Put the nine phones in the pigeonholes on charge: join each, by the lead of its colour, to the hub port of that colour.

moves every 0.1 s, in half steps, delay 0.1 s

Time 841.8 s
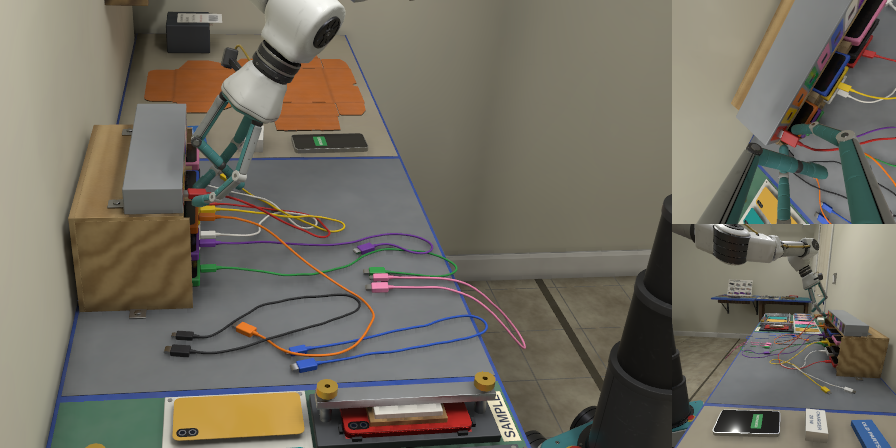C530 R458640510448585494584552512049t500553655i518510700m482510699e538577594

R508484503
R515484506500500502500
R527490508498494512500
R538498509494490525500
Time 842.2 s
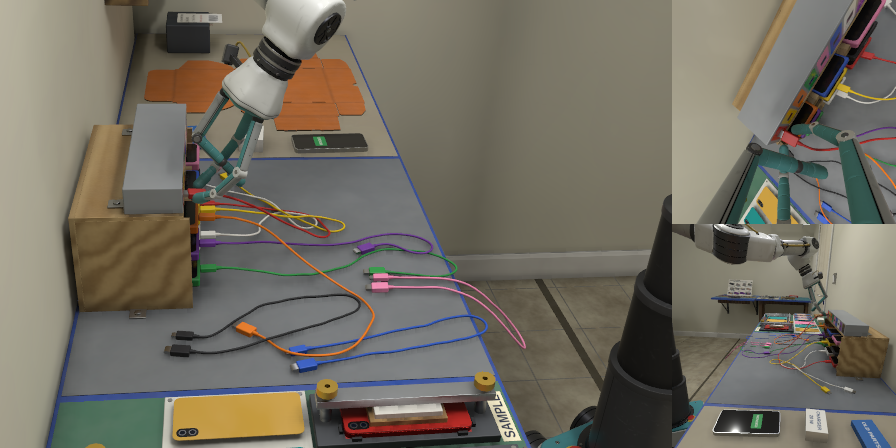C530 R459638511448585494584552512049t500553655i518510700m482510699e538577595

R540510510492486531500
R535516507490486532500
R525516504
R514514500496494513500
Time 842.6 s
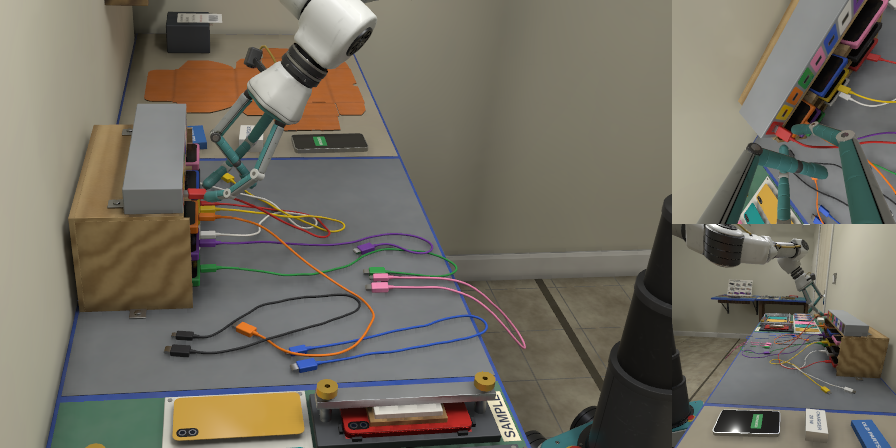C530 R462639512438577489576563515049t500553655i518510700m482510699e540580604

hold
R504504499
hold
hold
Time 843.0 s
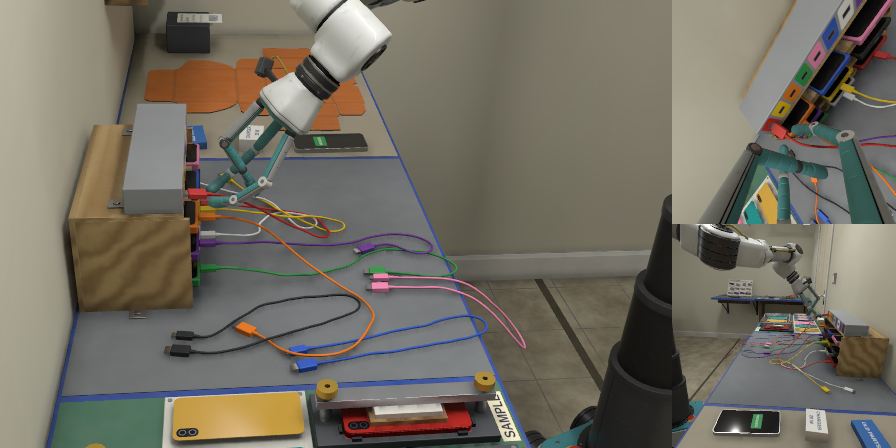C530 R463640511434574486572568516049t500553655i518510700m482510699e541582607

hold
Ri490495500m510494500
Ri488494500m512493500
hold
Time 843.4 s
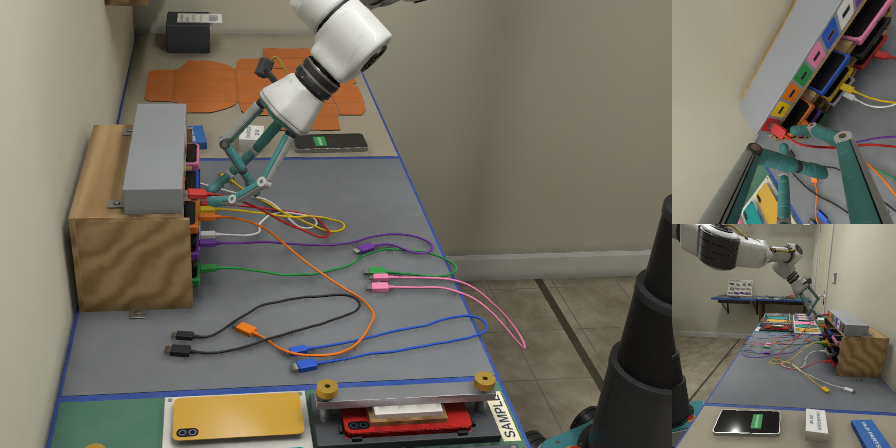C530 R463640512434574485572568516041t500553655i512507700m488507700e541582607

Ri494497499m506497499
Ri491495498m509495499
Ri488493496m513493497
Ri487492495m514492496
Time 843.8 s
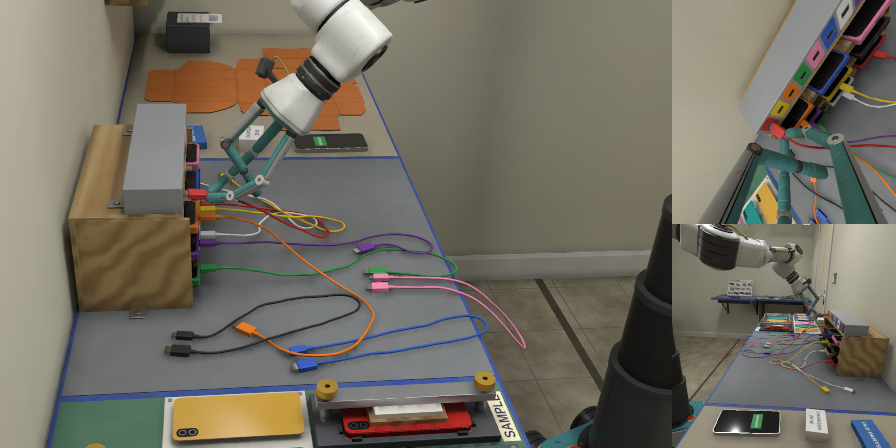C530 R464641512434574486572567516034t500553655i508505701m493505701e541582607

Ri485492493m515491494
Ri483492492m515491493
Ri481493491m515492492
hold
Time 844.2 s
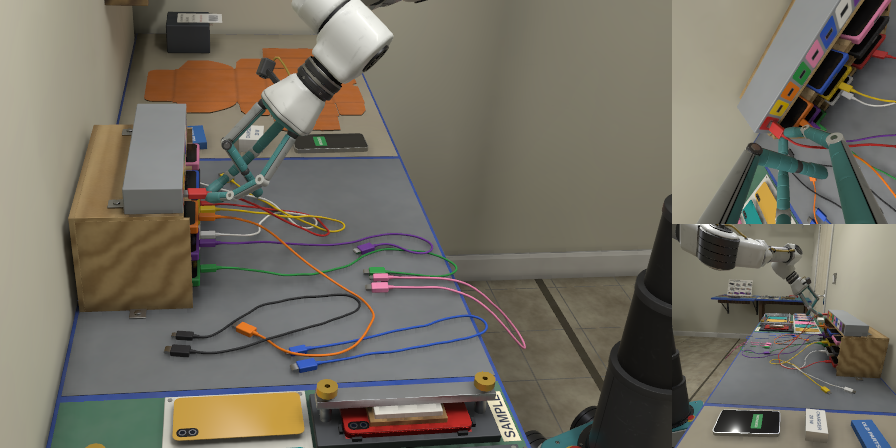C530 R464641512434574486572567516032t500553655i507502700m493502700e541582607

hold
hold
R497492496501504496500
R497490494501508492500
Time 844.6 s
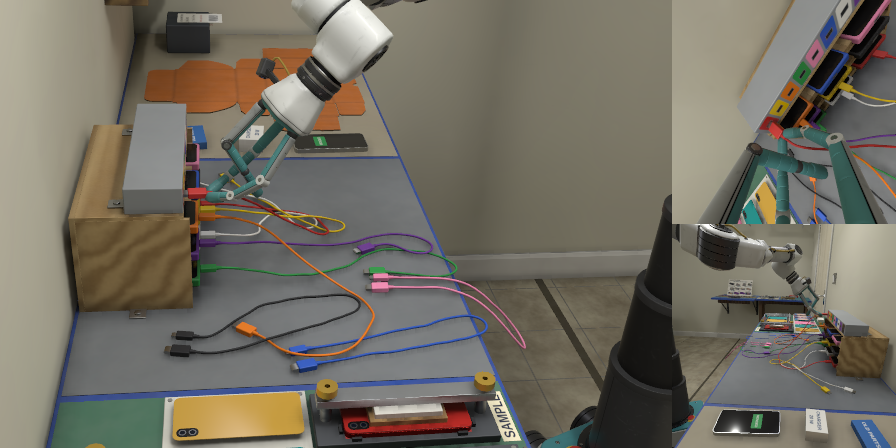C530 R464641512434574485572567516032t500553655i506501699m492502700e541582607

R497486490502512488500
R497486490502514488500
R493484491503510490500
R489486494i499503501m504503500
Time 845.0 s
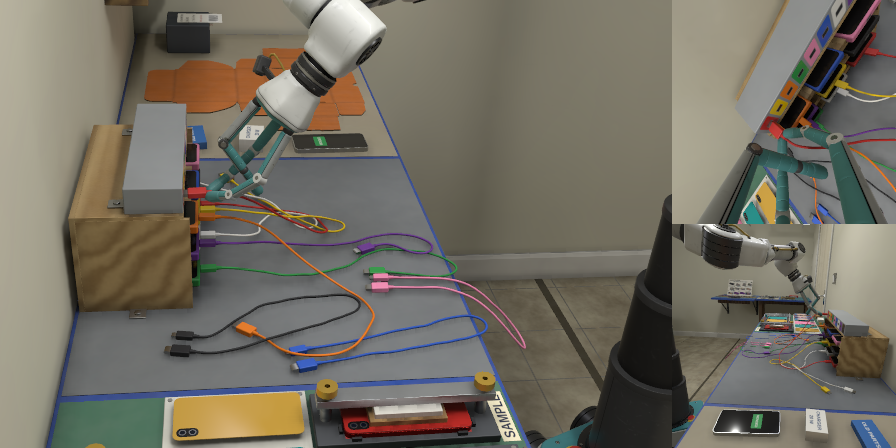C530 R464640511438578490577562513031t500553655i506502699m492501699e540581603

R486488498i499505502m506505500
R486490498500502500500m507504500
R486492498i495498500m508498498
R487492496i492491497m508491496
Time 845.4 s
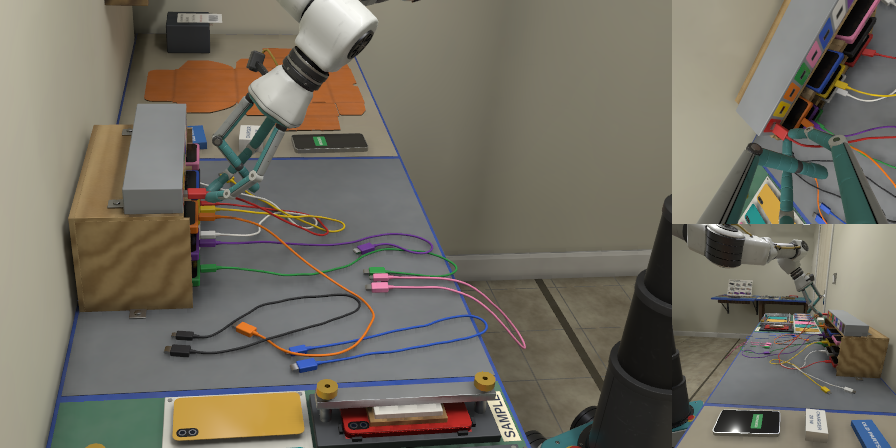C530 R463639511440580491579560512040t500553655i509510702m494511701e539580600

Ri489484493m508484494
R490492497
Rm500492499
Rm501490499
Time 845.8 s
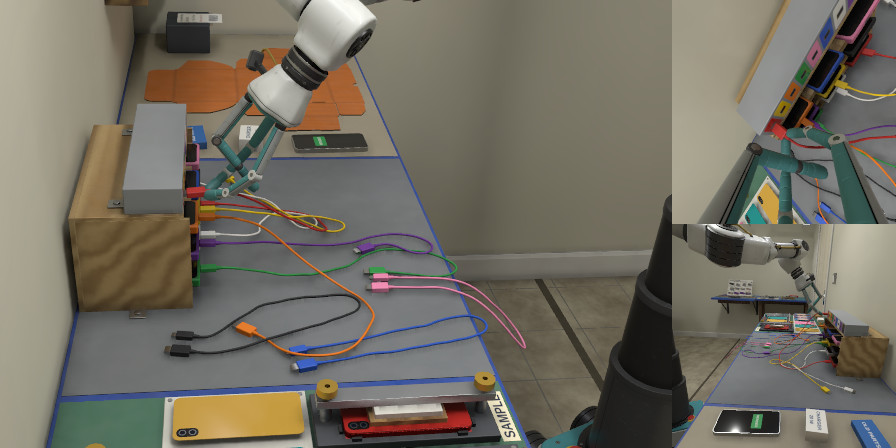C530 R463639510441580491579560512035t500553655i508506700m494506700e539580600

Rm502488498
R488496498m504484497
Rm506482496
Rm508480495
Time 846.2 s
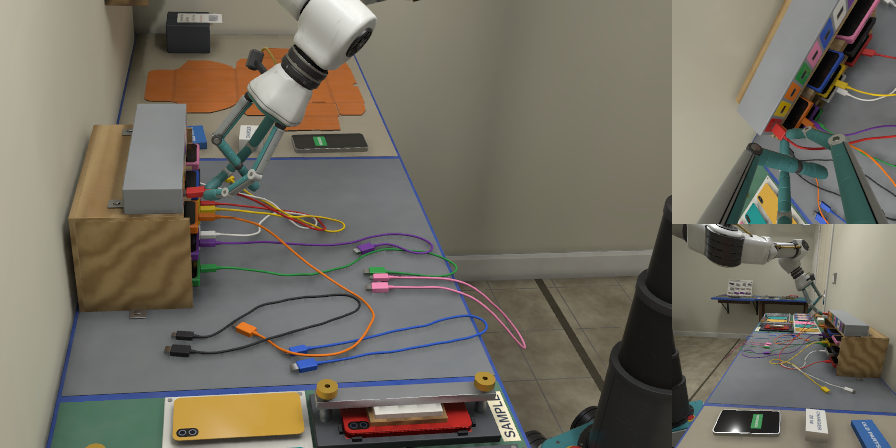C530 R463639510441580491579560512034t500553655i507505700m492505700e539580600

hold
R484496498
R480494499
R478494499
R476494500
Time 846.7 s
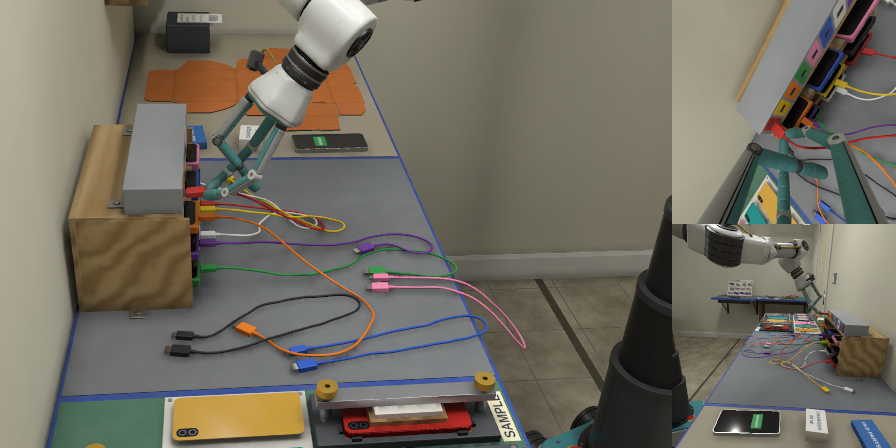C530 R463639510441580491579560512033t500553655i507505700m493504700e539580600

R474494500
hold
R476494500
hold
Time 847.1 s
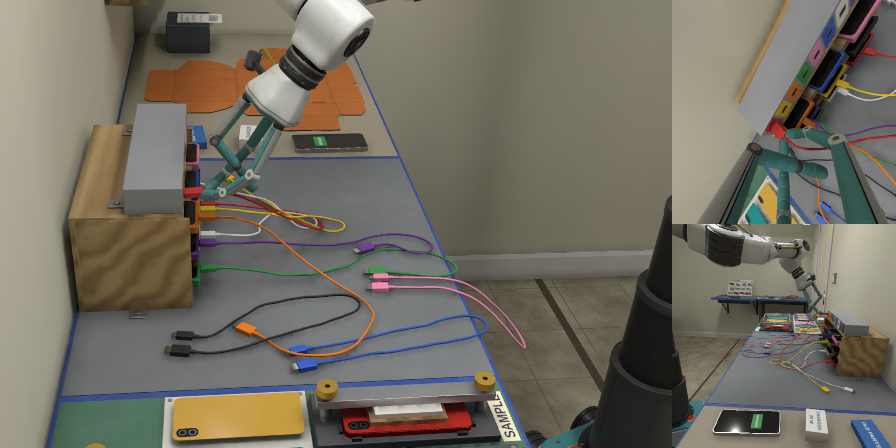C530 R462639510441580491580559512034t500553655i507505700m492504700e539580599

hold
hold
R490494501
R499496504
R507498505
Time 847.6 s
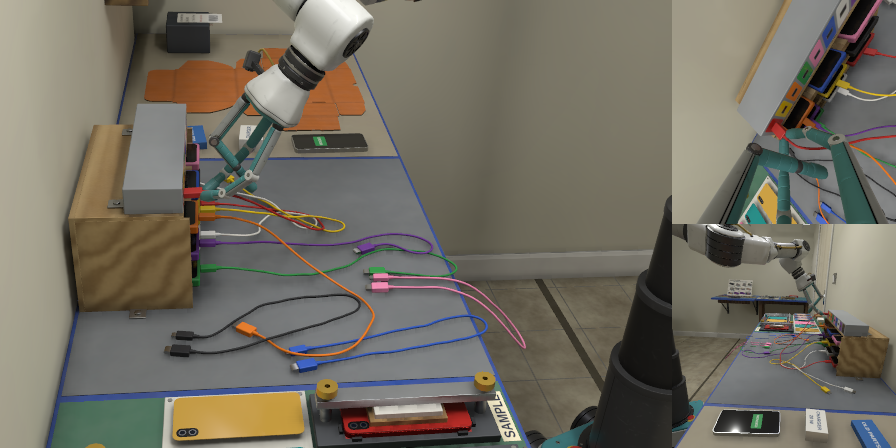C530 R462639510441580491579559512034t500553655i507505700m492504700e539580599

R509498505
R507496503
R504494501
hold
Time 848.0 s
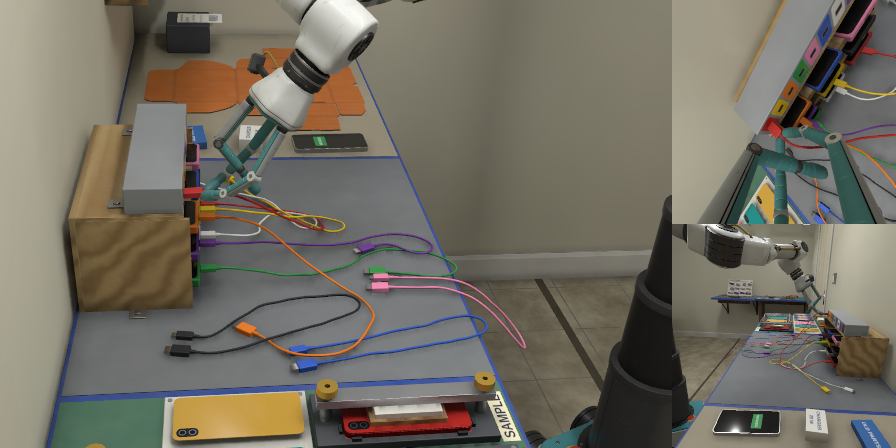C530 R463640510441580491579560512032t500553655i506500699m491498700e539580601

Rm504508499
Rm507515499
Rm509516498
Ri511506500m496513498
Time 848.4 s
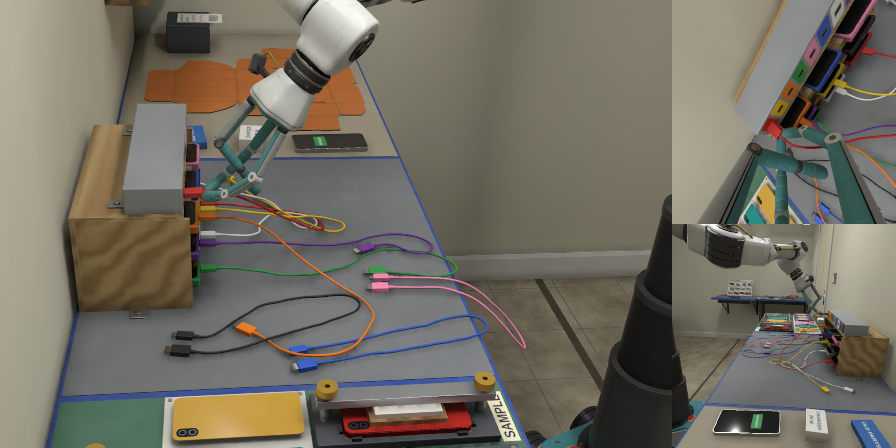C530 R463640511440580491579560512032t500553655i504500699m495509700e539580601

Ri512505499m488500500
Ri512504499m488493502
Ri507505501m495493501
Ri501503501m499498500
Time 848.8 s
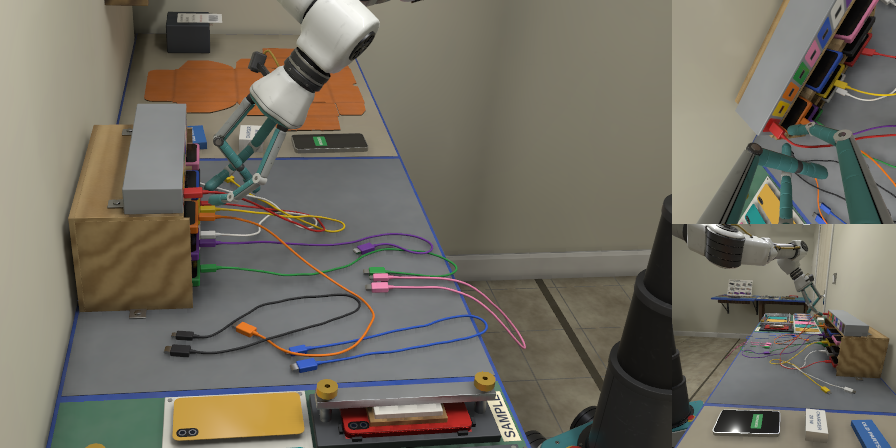C530 R463639511440579491579561511046t500553655i516505697m484509700e539580601

Ri499502502
Ri498501501m500501500
hold
Ri499500500
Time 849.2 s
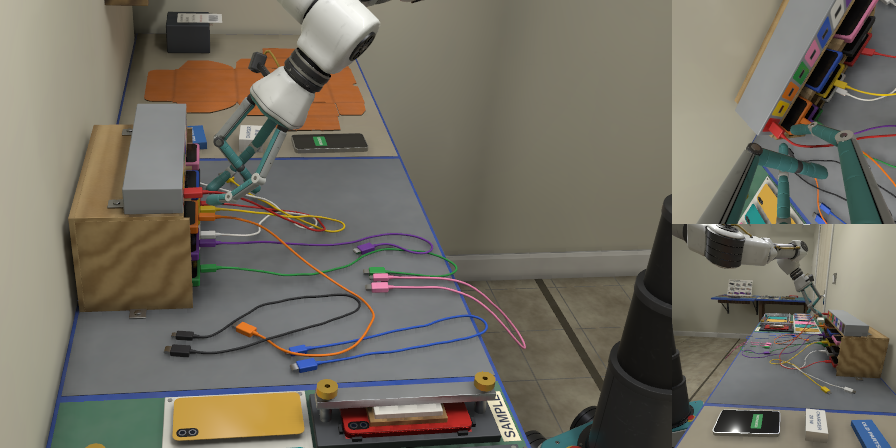C530 R463640511440579491579561511046t500553655i516509700m484508700e539580601

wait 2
R506492499
R508488501
R514478500
R522472499
R543468488500502500500
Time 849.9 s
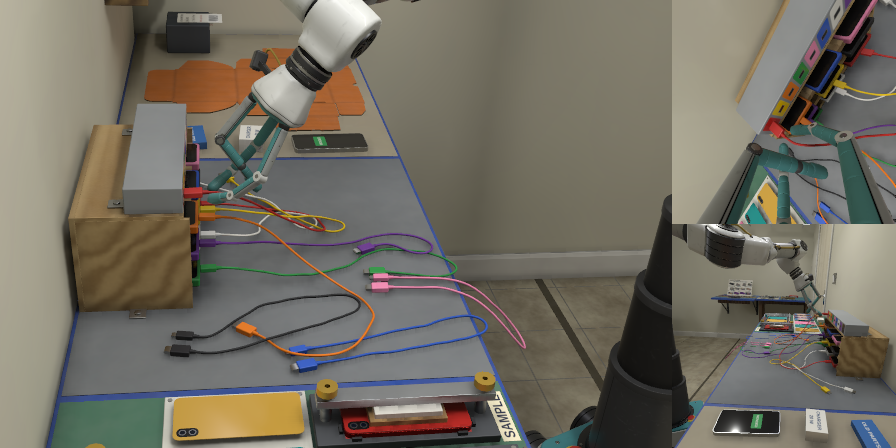C530 R464638511440579491579561511046t500553655i516509700m484508700e539580601

R561472477500504500500
R575490459500508498500
R578512442501512496500
R573530435501516496500
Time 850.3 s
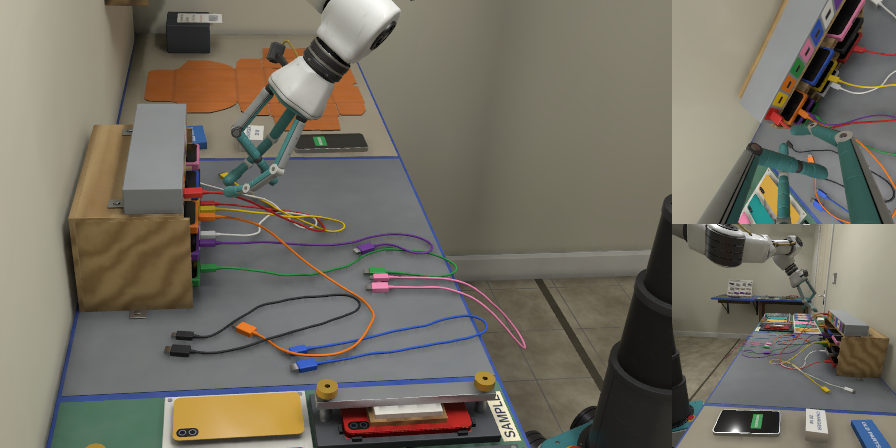C530 R472635507440580492579561509046t500553655i516509700m484508700e539580598

R563540434501516494500
R552538444501514496500
R542532453501512496500e508508444
R532524467500510498500e502494459
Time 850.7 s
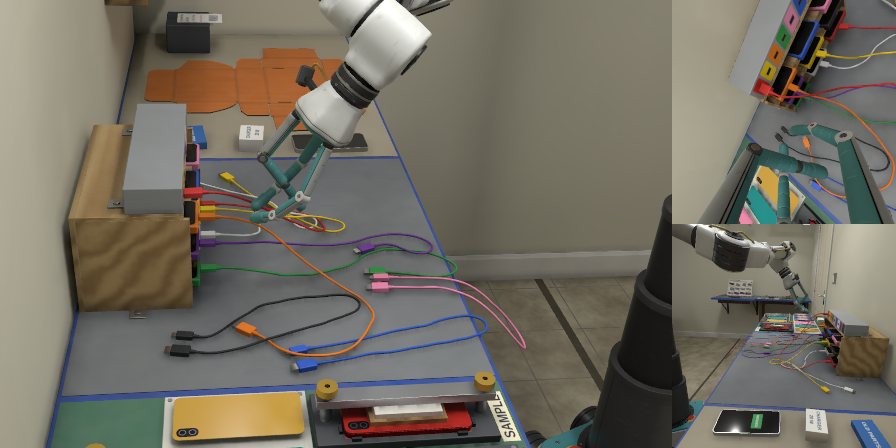C530 R481640499442581497581558504046t500553655i516509700m484508700e540583589

R523516476e498486470
R516510484500504500500
hold
hold
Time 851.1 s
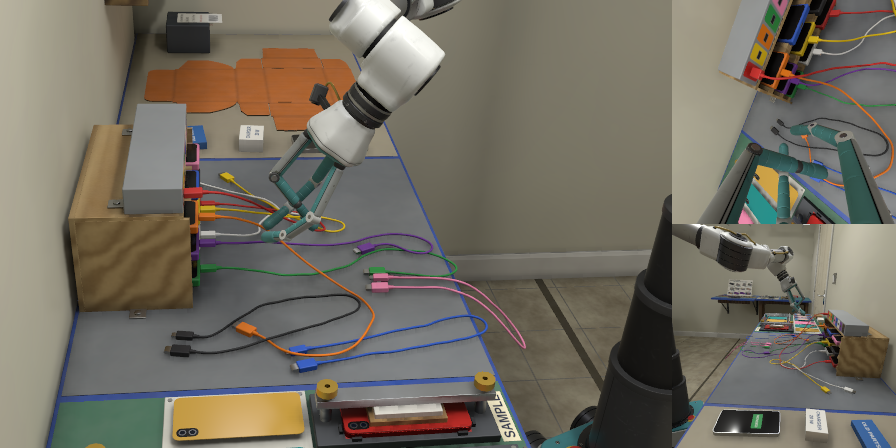C530 R484644495442582499582558501046t500553655i516509700m484508700e540582584

R504498497
hold
hold
B504499500
B517497500
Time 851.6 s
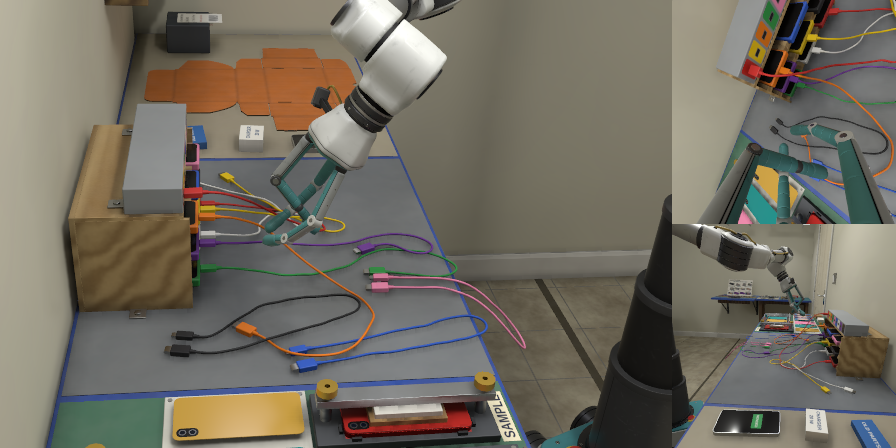C530 R485644494442582500582558501046t500553655i516509700m484508700e540582583

B532495500
B542493500
B540493500
B529495500
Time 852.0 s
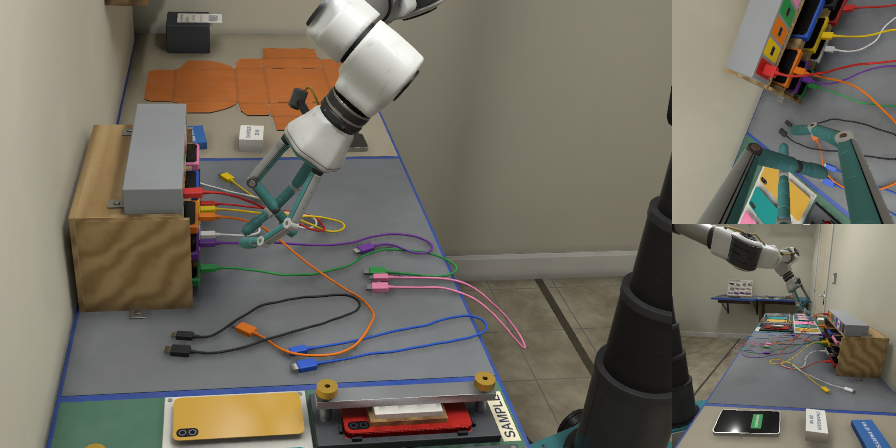C530 R472645489442582500582558501046t500553655i516509700m484509700e526582578

hold
hold
hold
R505496495500500500500
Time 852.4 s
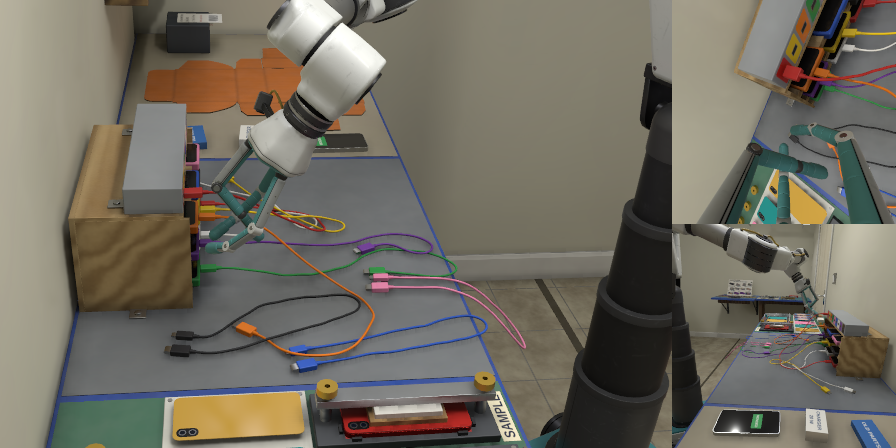C530 R468644488442582500582558501046t500553655i516509700m484509700e523582576

hold
hold
hold
hold
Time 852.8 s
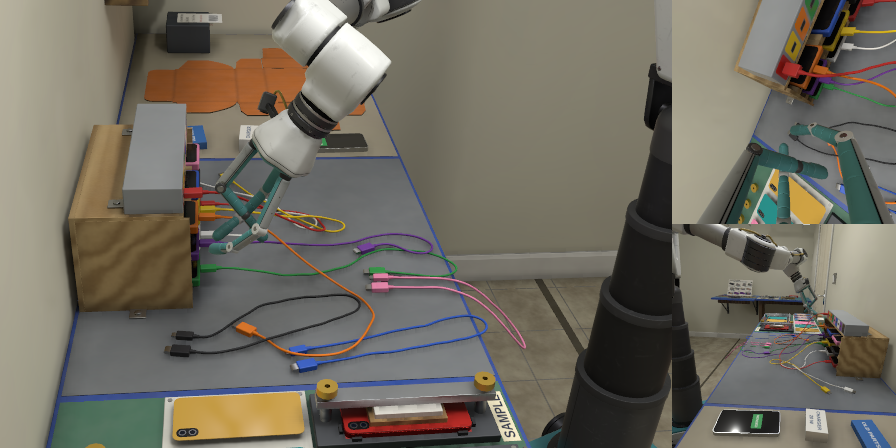C530 R468644487443582500582557501046t500553655i516509700m484509700e524582576

hold
hold
R502508500
R504520499500502500500
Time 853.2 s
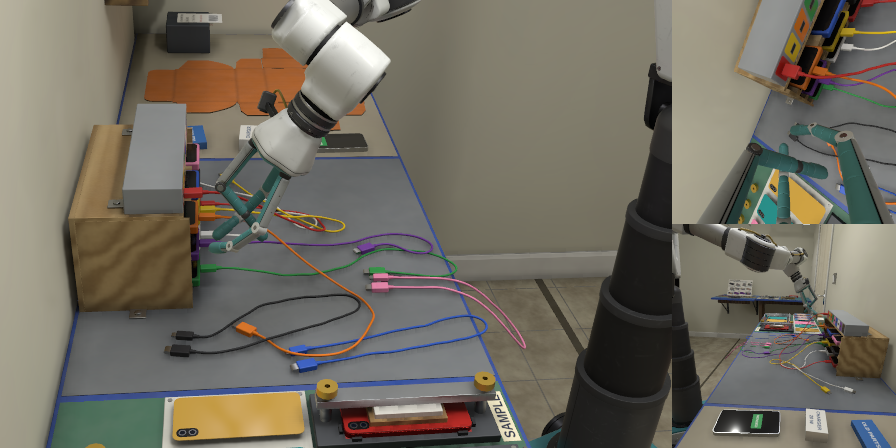C530 R468644488443582500582557501046t500553655i516509700m484509700e523582577

R502540500
R502556498500504500500e506512489
R502574498500506500500e506508485
R502586498500506500500e509514480
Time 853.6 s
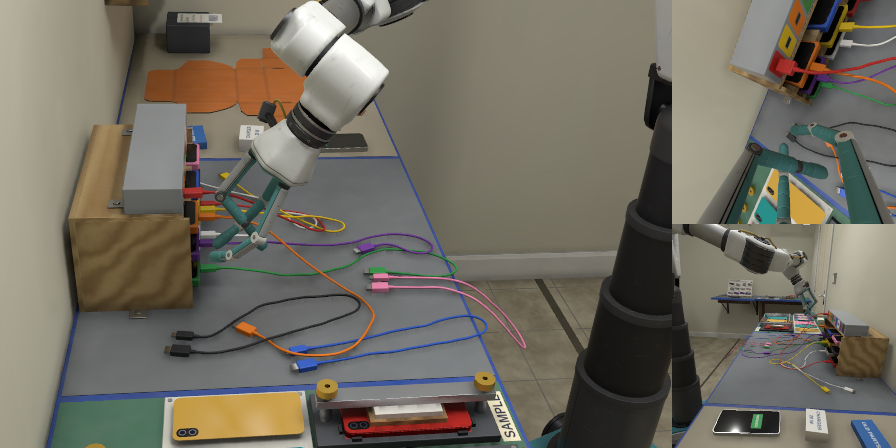C530 R468649488443582500582557500046t500553655i516509700m484509700e524583576

R502586500500506500500e509512478
R502582500500506500500e509510478
R502568500e507508479
R502554500500504502500
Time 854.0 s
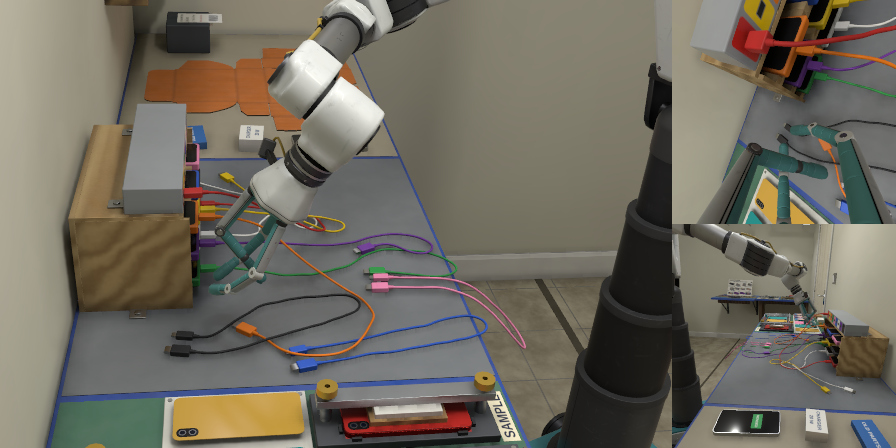C530 R468663488443582502582557497046t500553655i516509700m484509700e526585572

R502540500
R502528500500502500500
R502516500
R502508498
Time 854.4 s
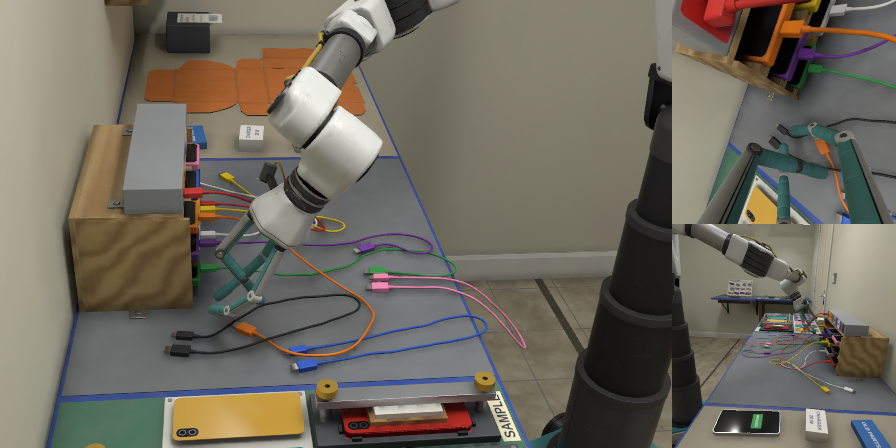C530 R467670488443582504582557496046t500553655i516509700m484509700e527587570

hold
R502500500
hold
hold
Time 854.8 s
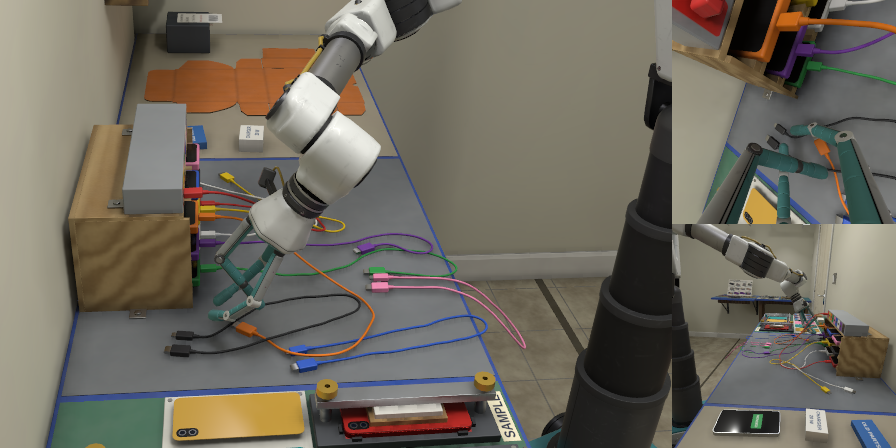C530 R467671488443582503582557495046t500553655i516509700m484509700e527587570

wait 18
R493504497
R481512493500498500500e500492484
R464524487500496500500e502488471
R453530483500492502500e503488465
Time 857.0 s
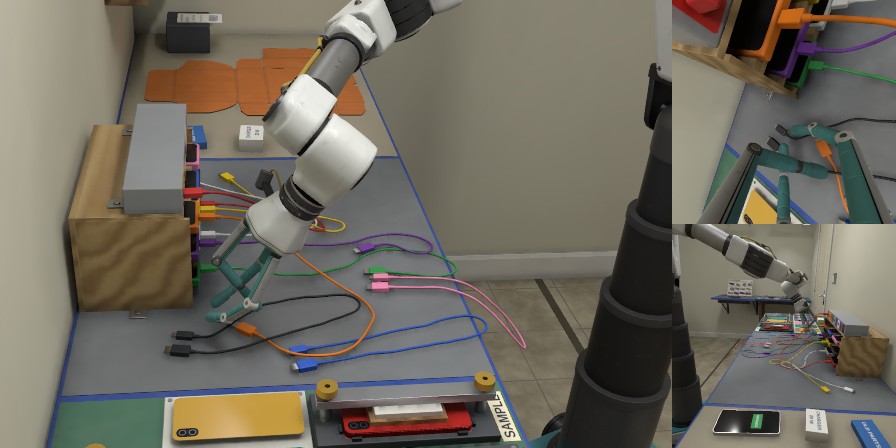C530 R465673487443582503582557496046t500553655i516509700m484509700e527586568

R455534484
R466536487
R479534493498496500500
R491530495
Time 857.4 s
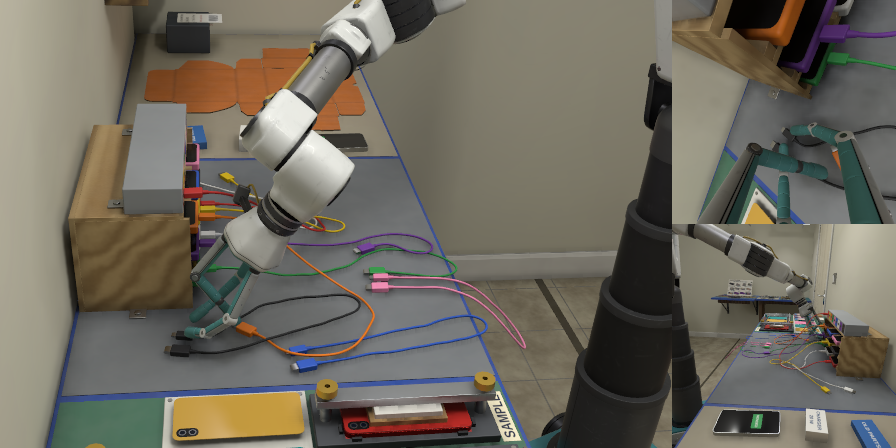C530 R458678485443582502582557498046t500553655i516509700m484509700e528586563

R498526500
R502520500
R504514499m499502501
R502512498i500502501m498504501
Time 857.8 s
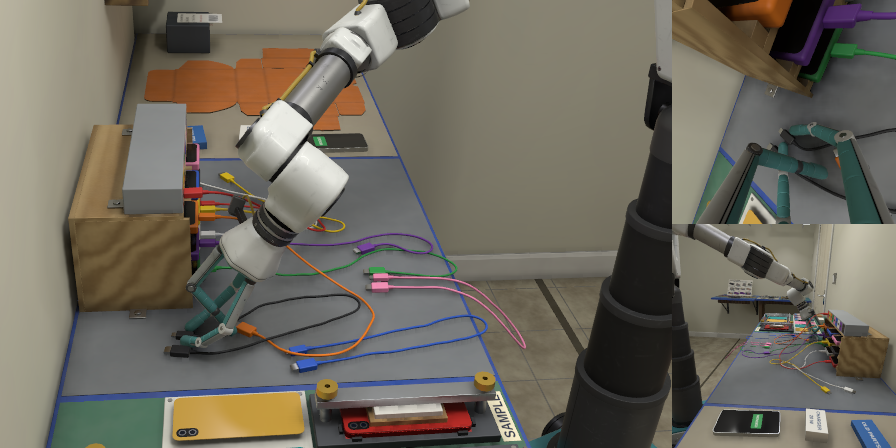C530 R458681485443582500582557498043t500553655i515507699m487506699e529588562

Ri500505502m496506502
Ri500507502m494509503
Ri499510502m492511503
Ri499512503m490513504
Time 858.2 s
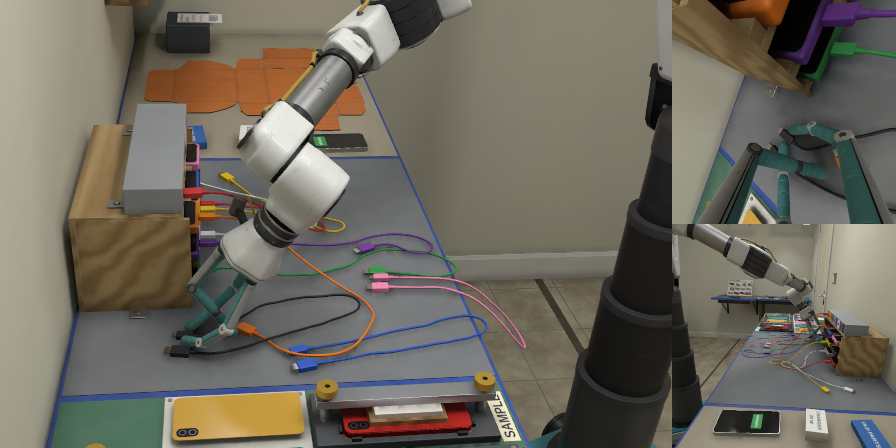C530 R458682485443582500582557499043t500553655i515507699m487507699e529588562

Ri499514504m488515504
Ri500514504m486515504
R504514497i488501501m504501502
Ri477490491m523488491
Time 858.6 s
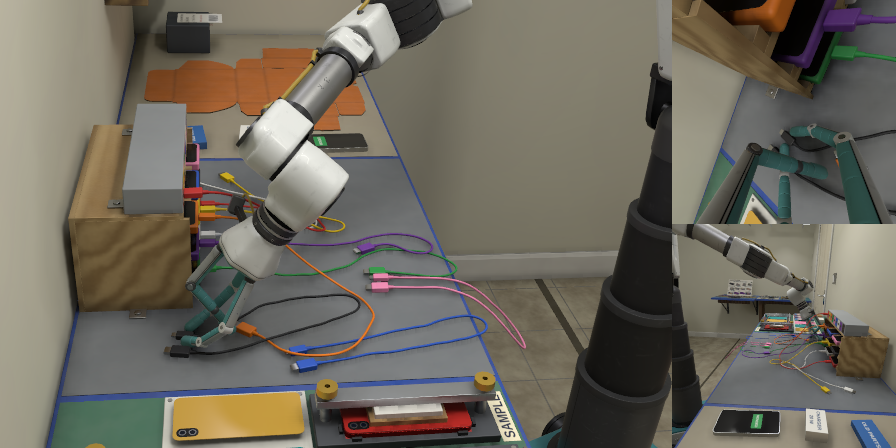C530 R458681485442582501582558499045t500553655i513509700m485509700e529587562

hold
Ri484498493m517496493
Ri483503496m515502496
Ri483503496
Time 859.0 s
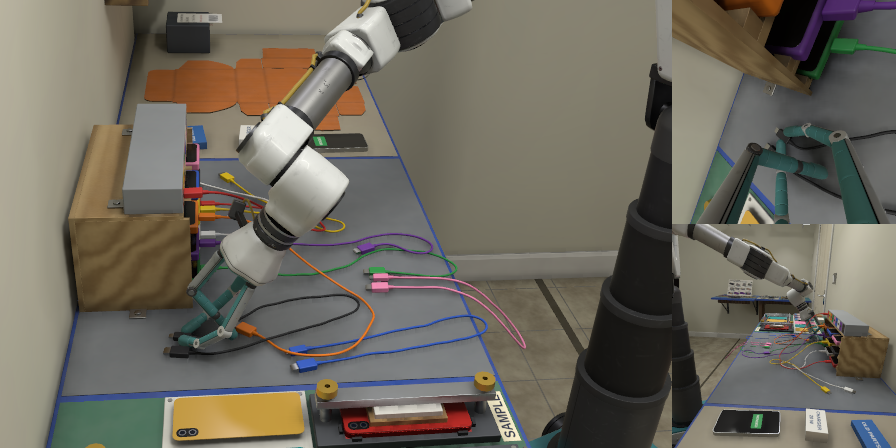C530 R458683484443582500582557499036t500553655i509501698m489502697e529588562

Ri484503496
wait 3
R504496501
R506486501
R510472501
R514456502
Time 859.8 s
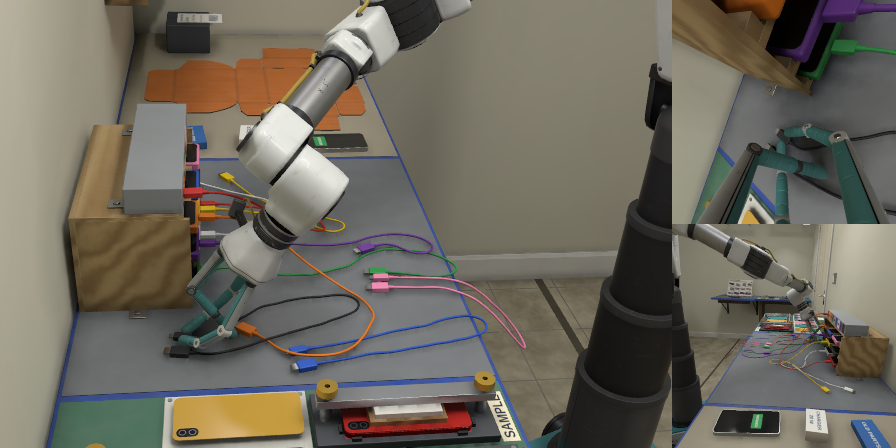C530 R458682485443582500582557499037t500553655i509503698m489504698e529588563

R523434503i484499495
R530420510502502500500i482496493
R541406516502504500500i480495492
R550394525502506500500i480494492
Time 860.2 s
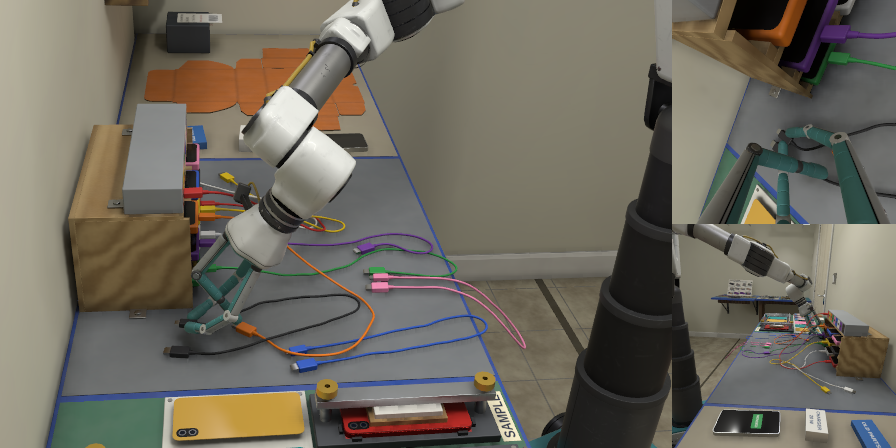C530 R461673485443582501582557498037t500553655i509504699m488505698e526584568

R559386530500508500500i479494492m516498495
R566384535500508500500i480496492m517497494
R568384539500510500500
R569386544502510500500
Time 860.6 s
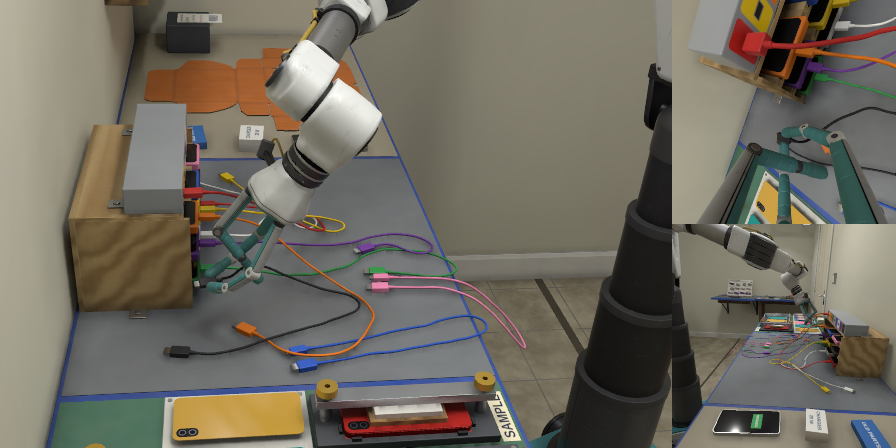C530 R469657490443582502582557496036t500553655i504496696m489511699e522578576

R564396561502510500500
R561412582502510500500
R546440590502510500500
R530466568
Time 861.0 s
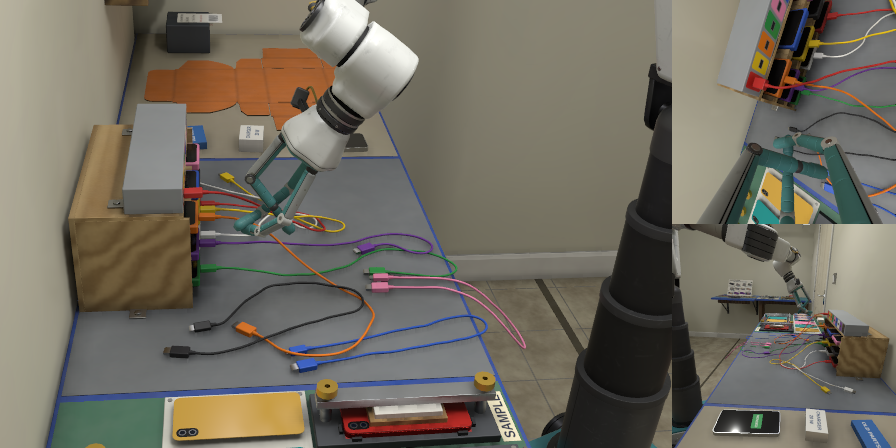C530 R478642499443582505581558492035t500553655i489495689m502506694e520572586

hold
hold
hold
R504498499500500500500
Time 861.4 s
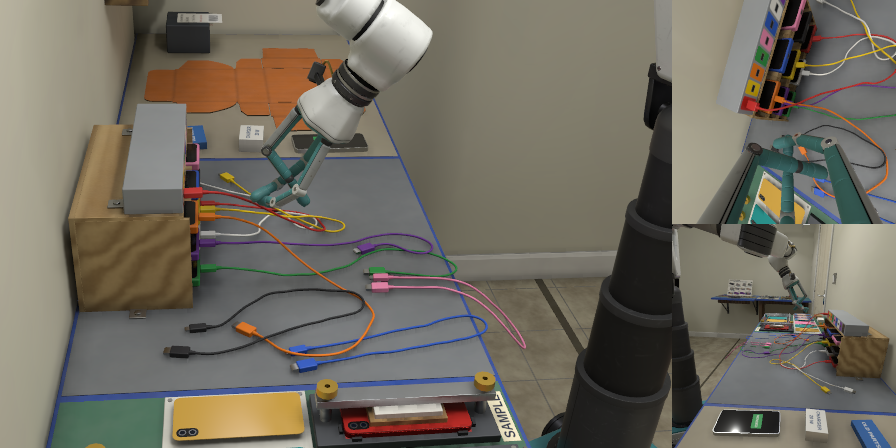C530 R481639506443582507581557490035t500553655i489495689m502506694e519572590

hold
R504498499
hold
Ri522511510m483503505
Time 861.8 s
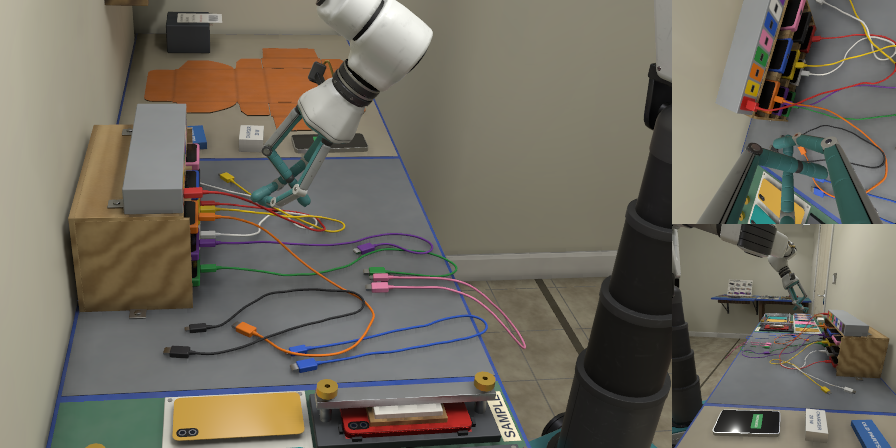C530 R481639506443582507581557490035t500553655i489495689m502506694e519572590

hold
Ri521511508m485501504
Ri510506502
hold
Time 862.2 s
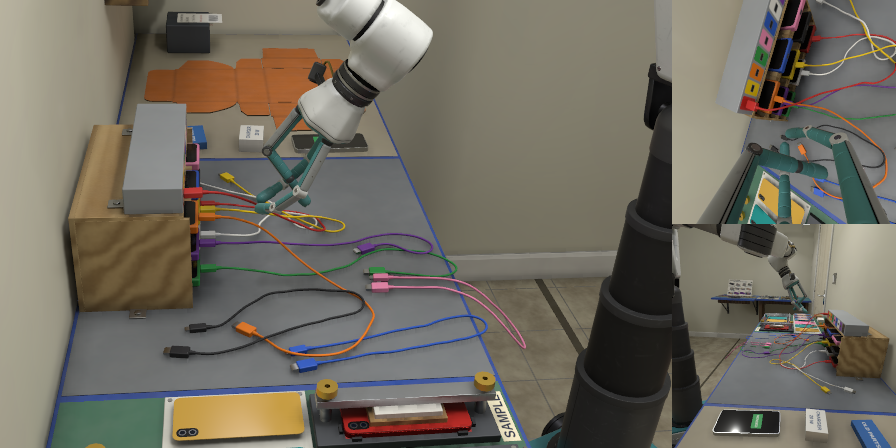C530 R481639506443582507581557490041t500553655i510506699m486509699e519572590

hold
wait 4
R497504492500496500500
R491512483500492500500
R485526468500484500500
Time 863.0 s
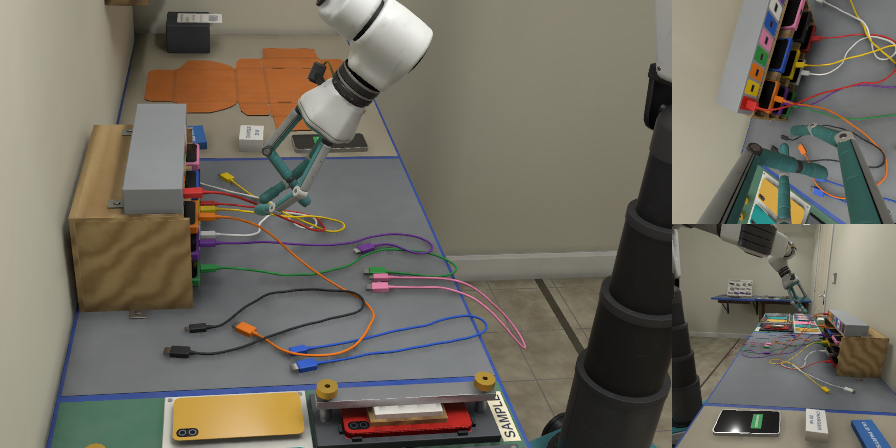C530 R481639506443582507581557490046t500553655i515509700m485509699e519572590

R478538457500478502500
R473556451500472502500
R467574456500468502500
R469588468500466500500
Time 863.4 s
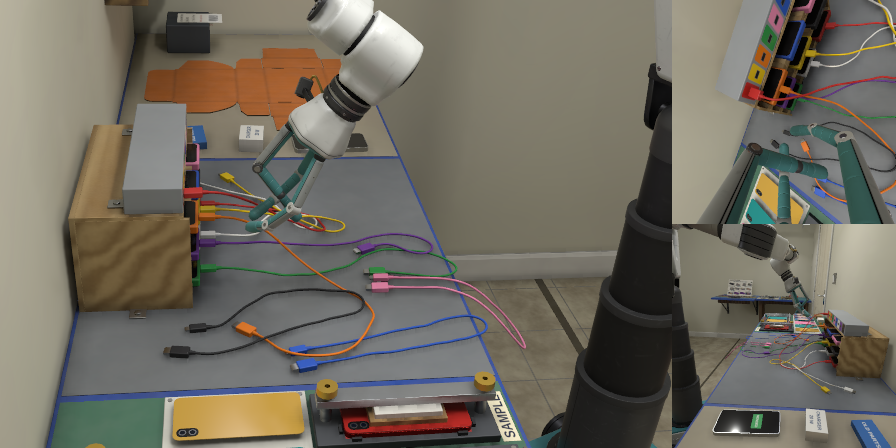C530 R477646499443582501582557500046t500553655i515509700m485509699e520575587

R471596482500466500500
R477592493498470500500
R480584499498474500500
R484568502498480500500
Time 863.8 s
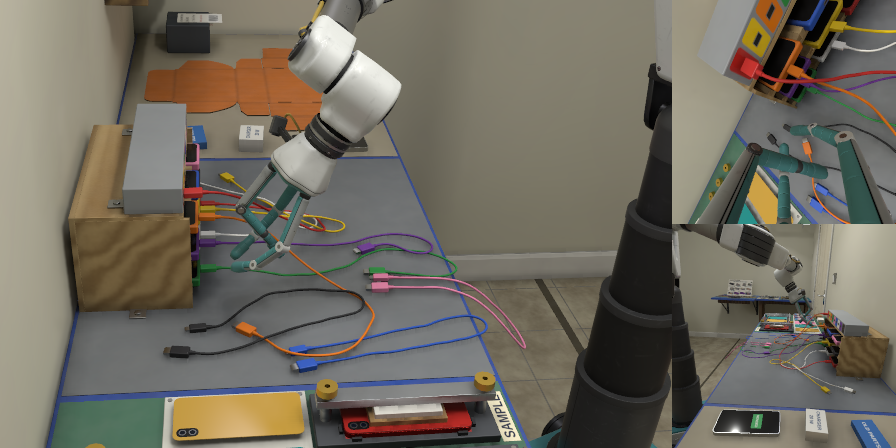C530 R472660496444582491581557513046t500553655i515509700m485509699e522580589

R488554502500484500500
R492540501500488502500
R494528501
R498518500
